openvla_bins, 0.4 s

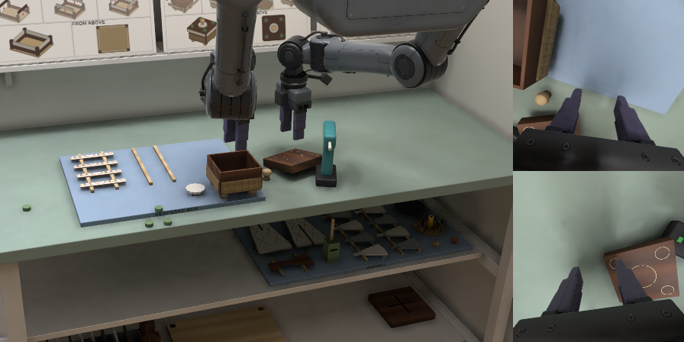R 91 -104 1979, -1 90 44, 50 39 -78, 50. L -52 -73 1905, -5 90 43, -49 -40 78, 50. Base. Camera 1630, 4 -90 -44

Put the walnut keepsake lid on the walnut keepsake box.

164 137 125 102 110 100 136 172 144 105 107 113 104 135 128 128 128
